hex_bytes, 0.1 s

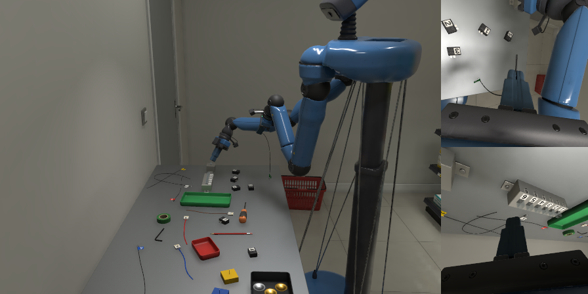R -54 740 2017, -48 81 -34, 59 0 -81, 0. L 191 552 1905, -28 79 55, 17 -53 83, 0. Base. Camera 853, -1 32 95, 100 2 0

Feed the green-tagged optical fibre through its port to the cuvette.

800800800800800800FF880B77188F88D7E5820FFF800800800
